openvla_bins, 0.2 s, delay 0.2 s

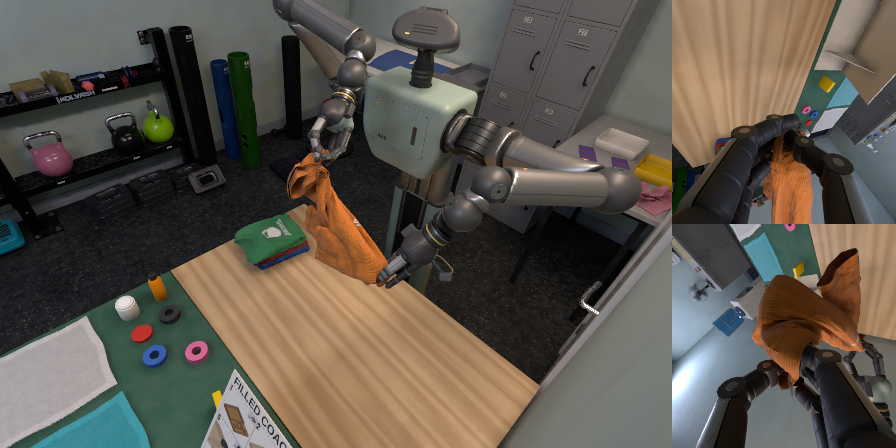R -36 -157 894, -33 91 -24, 73 41 55, 0, tips 0 -5 144, 23 -2 145, 0 11 150, -23 -6 143. L 117 121 896, -61 61 50, -55 12 -82, 0, tips 0 9 145, 23 7 143, 0 -8 149, -23 2 144. Base. Camera 1824, 3 -75 -66

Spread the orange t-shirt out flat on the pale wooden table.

130 124 120 131 109 138 0 128 128 128 128 128 128 128 128 128 128 128 128 127 130 131 131 130 129 0 128 128 128 128 128 128 128 128 128 128 128 128 128 128 128
